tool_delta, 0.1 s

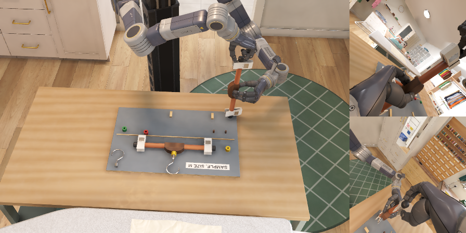R 241 919 1071, 0 100 1, 96 0 29, 28, tips 15 26 124, 24 68 125, 7 68 125, -10 40 66, -21 39 59. L 244 1093 1070, -100 0 -3, -3 2 100, 16, tips 15 -30 124, 23 -61 125, 7 -61 124, -10 -43 55, -22 -42 50. Base. Camera 1266, 0 76 65, 100 0 0

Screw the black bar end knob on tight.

R500501501500500461492t500504500i499495500m500496500r500500500l500500500 L500499502477499500485t503471489i499511496m498515492r500500500l500500500 B500500500
